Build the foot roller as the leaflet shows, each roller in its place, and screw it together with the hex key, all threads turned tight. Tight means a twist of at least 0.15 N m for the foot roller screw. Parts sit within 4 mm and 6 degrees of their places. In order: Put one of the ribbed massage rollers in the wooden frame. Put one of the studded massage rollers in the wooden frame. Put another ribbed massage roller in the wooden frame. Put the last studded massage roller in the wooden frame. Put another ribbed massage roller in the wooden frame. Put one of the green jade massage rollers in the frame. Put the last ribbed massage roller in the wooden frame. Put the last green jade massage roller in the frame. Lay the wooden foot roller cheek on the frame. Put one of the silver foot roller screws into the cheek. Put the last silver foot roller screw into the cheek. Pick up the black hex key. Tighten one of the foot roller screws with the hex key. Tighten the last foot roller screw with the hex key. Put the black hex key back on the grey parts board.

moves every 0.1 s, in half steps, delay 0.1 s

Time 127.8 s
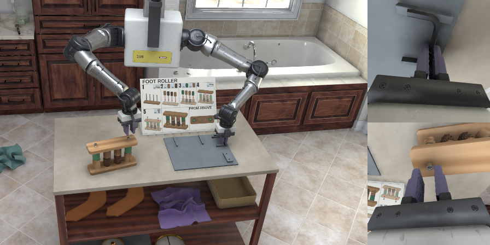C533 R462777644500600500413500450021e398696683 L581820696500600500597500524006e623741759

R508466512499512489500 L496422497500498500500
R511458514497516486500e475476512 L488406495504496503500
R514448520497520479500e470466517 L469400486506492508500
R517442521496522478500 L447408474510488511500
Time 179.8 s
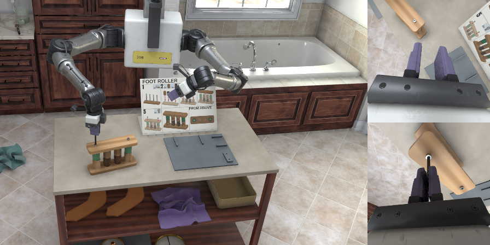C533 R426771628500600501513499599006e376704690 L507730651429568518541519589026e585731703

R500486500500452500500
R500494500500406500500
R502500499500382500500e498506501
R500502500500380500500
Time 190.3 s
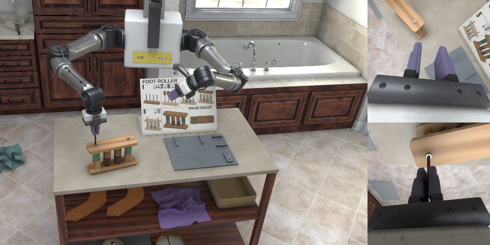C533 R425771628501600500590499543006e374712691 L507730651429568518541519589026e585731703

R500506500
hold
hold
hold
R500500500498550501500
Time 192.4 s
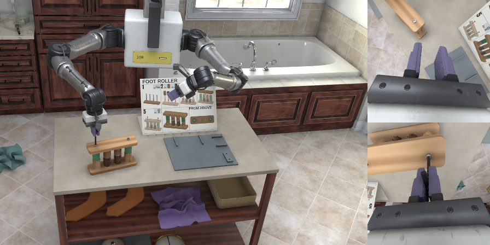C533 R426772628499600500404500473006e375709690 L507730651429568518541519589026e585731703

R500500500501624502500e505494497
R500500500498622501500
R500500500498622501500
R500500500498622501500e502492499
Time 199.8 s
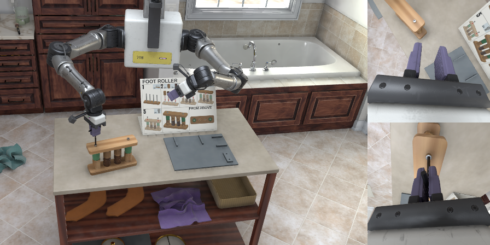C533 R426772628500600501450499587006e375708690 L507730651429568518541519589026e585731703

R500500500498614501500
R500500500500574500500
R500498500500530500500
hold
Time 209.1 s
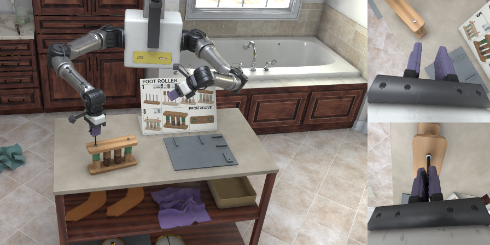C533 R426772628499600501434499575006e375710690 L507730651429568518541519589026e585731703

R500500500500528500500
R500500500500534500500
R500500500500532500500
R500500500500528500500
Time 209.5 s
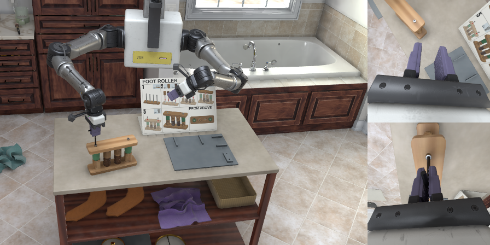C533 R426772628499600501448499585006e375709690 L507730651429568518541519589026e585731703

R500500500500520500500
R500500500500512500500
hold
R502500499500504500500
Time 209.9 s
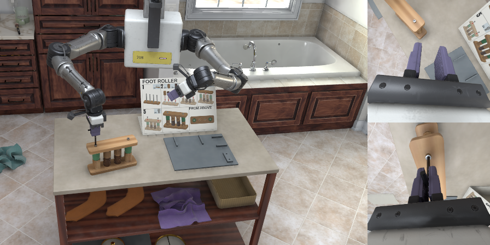C533 R425772629500600501458499591006e375709690 L507730651429568518541519589026e585731703

hold
hold
R502500499500490500500
R502498499500478500500
R500496500500482500500
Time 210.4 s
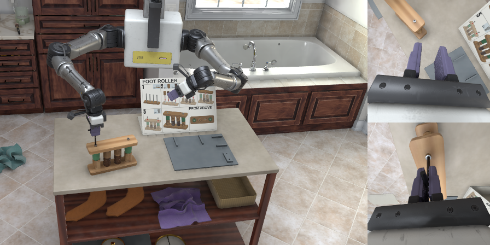C533 R426772628499600501454499589006e375709690 L507730651429568518541519589026e585731703

R500492500
R500486500e499484503
R500484500500498500500e499482503
R500488500e500494500
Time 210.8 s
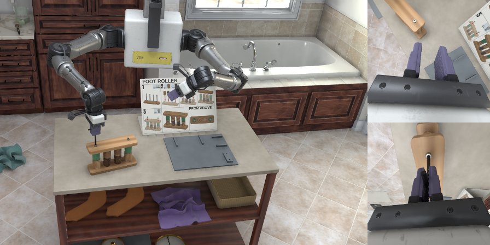C533 R426770628499600501449499586006e375707690 L507730651429568518541519589026e585731703

Re500498500
hold
hold
R502478499 L497502495502502499503
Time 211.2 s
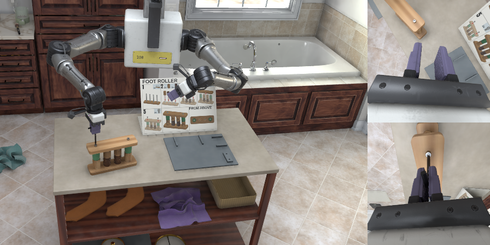C533 R426769628499600501448499585006e375707690 L507730651429568518541519589026e585731703

R505454502497498499500 L494506487504504498500
R526432507492494493500 L489508481506508495500
R551428518486490485500 L485512478508510494500
R578444529478486477500 L483514475510510493500
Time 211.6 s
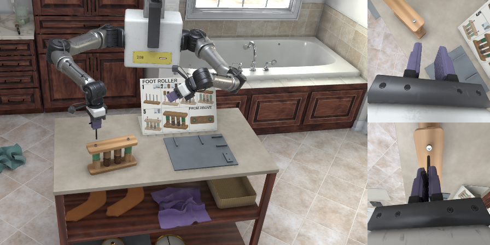C533 R429759630503600497446504584006e374702692 L505732649432569523545515588028e579729700

R598466537472482474500e488492508 L480520472510512493500
R609480540470478470500e492496506 L473524473509514491500
R611482540469478468500 L471530476509514491500
R609482540469478468500 L468532484510510493500
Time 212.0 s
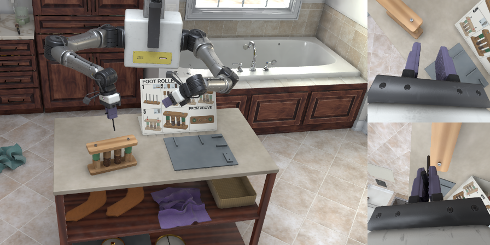C533 R450752637523595479438530572006e372701693 L501736643438570534553506584029e567727694

R610482542468480471500 L469534495506506495500
R609484540470480470500 L473532504503504496500
R606484540470480470500e522516485 L479528508
R585486532475484476500e524510486 L484520508
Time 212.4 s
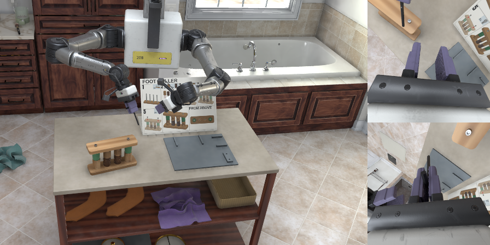C533 R472748645545582464438558554006e375704690 L495743642442571540557500582029e561729693

R563488525482488482500 L487514506500500500500
R536494514490492489500 L493510504
R514498506 L495504503
hold
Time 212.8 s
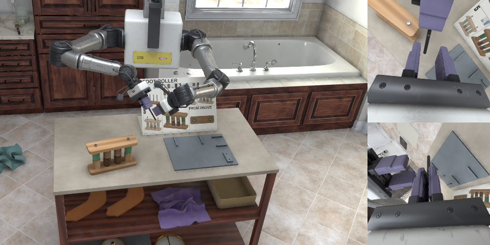C533 R483746650557572460442570542006e378706689 L492745643442571540558500582029e561731693

hold
hold
L489514510
L479528517501502502500
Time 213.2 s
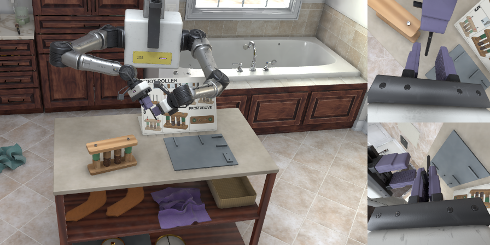C533 R484746650557572460442570542006e378706689 L492746644442571540557501582029e561731693

R500500500 L472536520
L474532519501500502471
L484520512500500500500
L495508504
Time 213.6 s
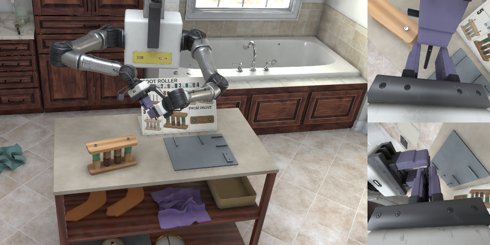C533 R484746650557572460442570542006e378706688 L487753648442570541558500581028e560736694

hold
hold
hold
hold
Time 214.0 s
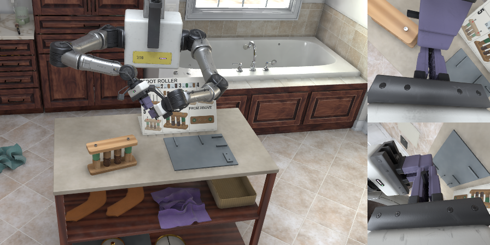C533 R484746650557572460442570542006e378706688 L487753648442570541558500581006e560736694

L500500500
hold
hold
R499500498499500498521
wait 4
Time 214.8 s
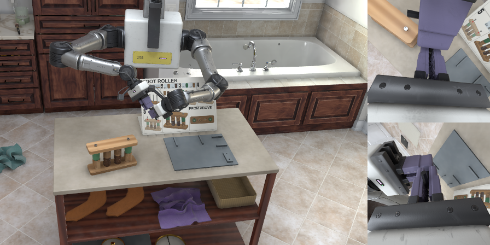C533 R483746650557571459442570541015e378706689 L487753648442570541558500581006e560736694

hold
hold
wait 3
L512516492
L527532482
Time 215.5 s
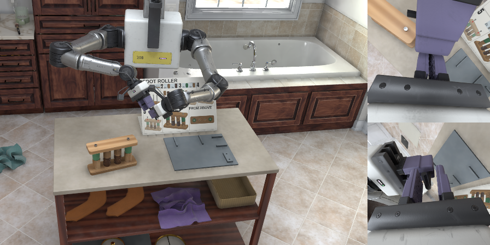C533 R484746650557571459442570541027e378706689 L487753648442570541558501581006e560737694

L546554475499502498500
L563566478496504497500
L583568506489510492500e554518525
L598562541480518487500e590520538
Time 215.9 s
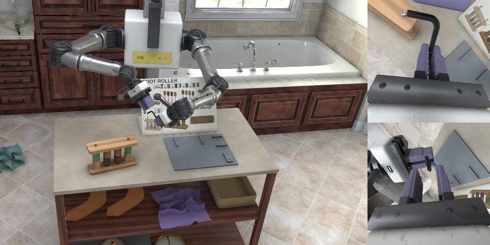C533 R483746649557571459442570541027e378706689 L497765644444572541560501580006e565740697

L604558563477522485500e605520551
L604558567479524484500e599520556
L601554566479524484500e595512563
L601552566477524485500
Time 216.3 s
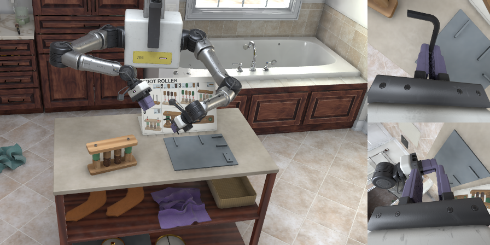C533 R484746650557571459442570541027e378706689 L519777656458583536572506569006e586744708

L604554567477522485500
R501500502 L604554567479522484500
L601554566479522484500
L600552565479524484500
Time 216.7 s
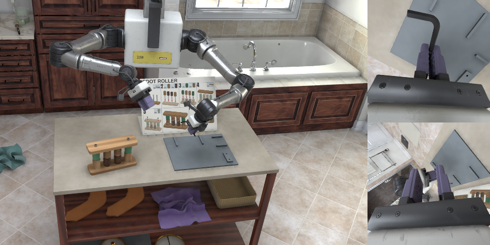C533 R484746650557571459442570541027e378706689 L540788670474593527583508555006e604745724

L602552564479524484500
L603552565477524485500
L603552565477522485500e562474595
L600552565479522484500
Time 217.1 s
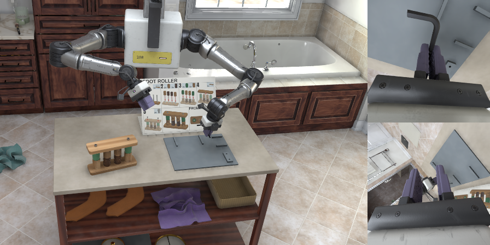C533 R484746650557571459442570541027e378706689 L561799683488598514592506539006e618742744

L592554557480520485500
L577558549483518488500
L552558533489512492500
L525550515494506496500
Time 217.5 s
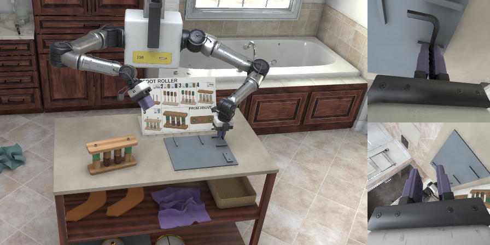C533 R484746650557571459442570541027e378706689 L580811695499600502597501525006e624739758

L508532503
L500514500
hold
L500500500
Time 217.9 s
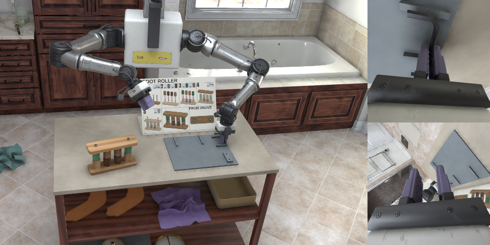C533 R483746650557571459442570541027e378706689 L581817696500600500597500524006e624740758

hold
hold
L500502500
L500506500
L500510500
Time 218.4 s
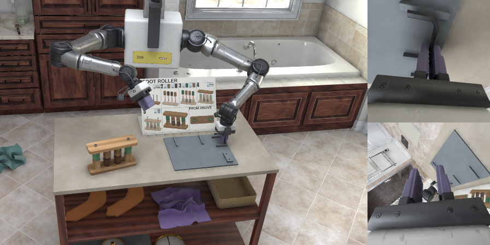C533 R484746650557571459442570541027e378706689 L581818696500600500597500524006e624740758

L498512501501498497500
L499512503
L498510501
L500504500
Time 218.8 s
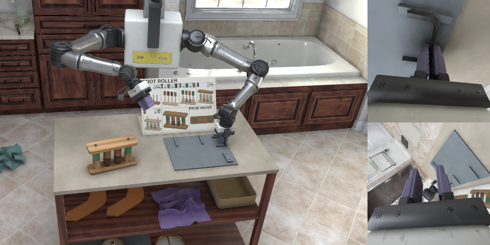C533 R484746650557571459442570541027e378706689 L581820696501600500597499525006e623742758

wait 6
L500500500500500500520
hold
hold
hold
hold
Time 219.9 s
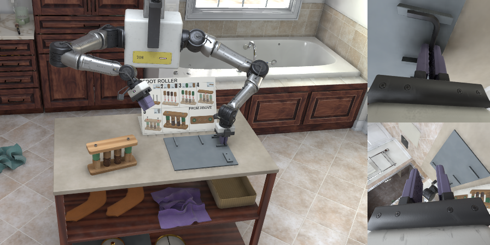C533 R484746650557571459442570541027e378706689 L581820696501600500597499525015e623742758

hold
hold
L500488500
L500470500
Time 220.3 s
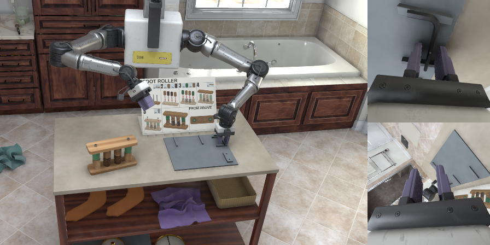C533 R483746650557571459442570541027e378706689 L581819696501600500597499525026e623741758

L500446500
L500430500
L502420499
L502420499
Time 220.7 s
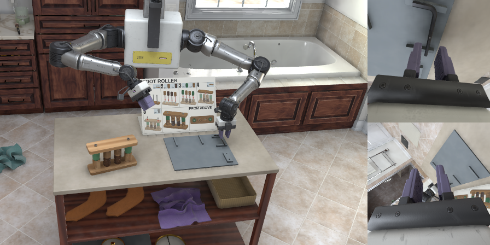C533 R484746650557571459442570541027e378706689 L581806696501600500597499525026e626736760

L500434500
L500454500
L500474500
hold
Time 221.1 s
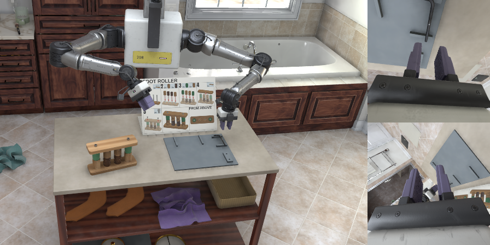C533 R484746650557571459442570541027e378706689 L581795696501600500597499525026e627732762

hold
hold
hold
hold
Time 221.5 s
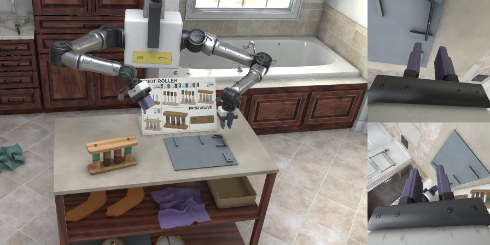C533 R484746650557571459442570541027e378706689 L581795696501600500597499525026e627732761

hold
hold
hold
hold
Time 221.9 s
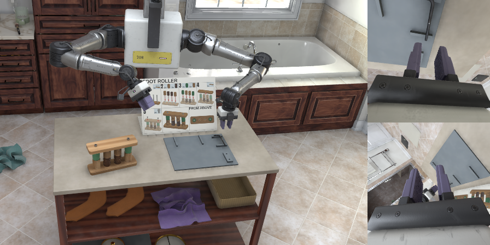C533 R484746650557571459442570541027e378706689 L581795696501600500597499525026e627732761

done
